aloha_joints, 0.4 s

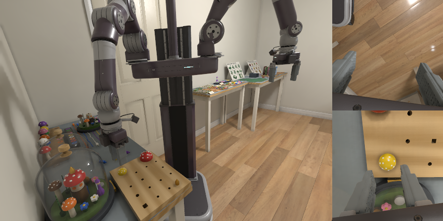R joints 4 44 63 54 0 19 34, 430 -213 867, -1 0 -100, 60 80 -1, 40. L joints 89 24 30 102 0 25 -89, 69 547 1057, 0 0 -100, 0 100 0, 94. Torso joints 879. Base. Camera 879 25 1199, -94 -10 -32, -8 99 -8
[1.550, 0.421, 0.517, 1.775, 0.000, 0.429, -1.550, 1.00, 0.066, 0.771, 1.100, 0.945, -0.006, 0.333, 0.589, 0.43, 0.879, 0.000, 0.000, 0.000]

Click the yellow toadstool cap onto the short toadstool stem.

[1.550, 0.421, 0.517, 1.775, -0.001, 0.429, -1.549, 1.00, 0.067, 0.786, 1.100, 0.937, -0.001, 0.321, 0.584, 0.43, 0.879, 0.000, 0.000, 0.000]
